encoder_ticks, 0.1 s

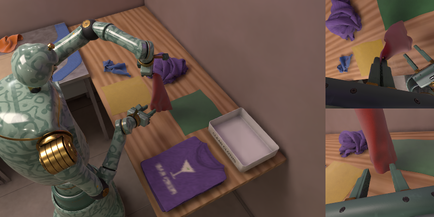R joints 14 6 -37 117 11 -58 29, 502 7 947, 82 45 -35, 49 -87 1, 42. L joints 119 7 -102 75 137 -121 72, 544 63 1133, 20 29 -94, -52 -78 -35, 2. Torso joints 336. Base. Camera 198 -813 1984, 27 58 -77, 89 -45 -3
2209,2121,1631,3374,2174,1387,2381,42,3402,2129,891,2900,3611,666,2865,2,336,0,0,2048

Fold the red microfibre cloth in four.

2226,2113,1631,3341,2172,1405,2378,42,3403,2129,891,2900,3611,666,2866,0,336,0,0,2048
